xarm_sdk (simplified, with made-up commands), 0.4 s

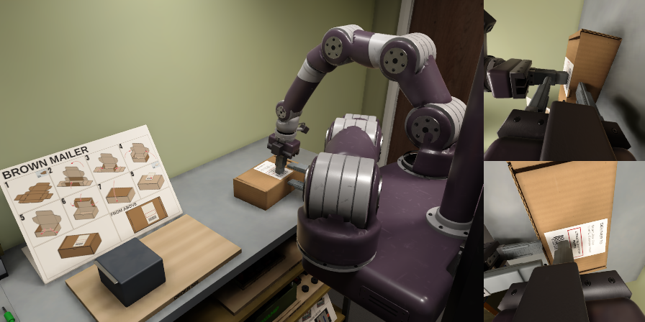R 521 -215 82, 14 -1 -99, 99 8 14, 0. L 470 -218 82, 100 -2 -8, -8 0 -100, 52. Base. Camera -187 637 682, 64 -61 -46, -70 -71 -3
right.set_servo_cartesian([521.2, -214.9, 82.3, 171.9, 1.2, 94.4])
right.set_gripper_position(0)
left.set_servo_cartesian([469.8, -218.4, 82.1, -94.6, 0.1, -91.0])
left.set_gripper_position(467)
base.move(0.0, 0.0, 0.0)

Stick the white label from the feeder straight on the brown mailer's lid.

right.set_servo_cartesian([512.9, -215.4, 77.9, 173.5, 1.3, 94.8])
right.set_gripper_position(13)
left.set_servo_cartesian([472.0, -216.4, 82.8, -94.3, 0.1, -91.1])
base.move(0.0, 0.1, 0.0)
